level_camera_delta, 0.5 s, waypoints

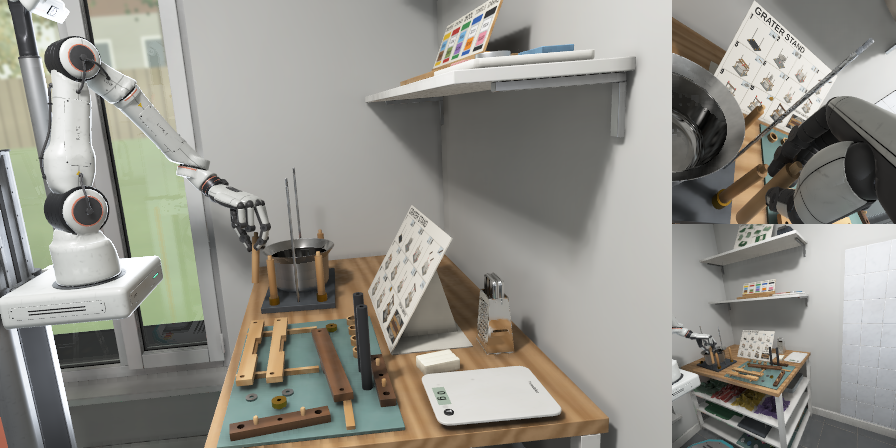R -262 350 1408, 15 97 -18, 92 -20 -35, 10, tips 21 50 176, 33 82 178, 7 81 177, -14 61 80, -31 60 72. Base. Camera 554, -2 21 98, 100 8 0

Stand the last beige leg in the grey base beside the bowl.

R469507671500476503490t504534486i496481493m500485493r499500499l501500500 B500500500
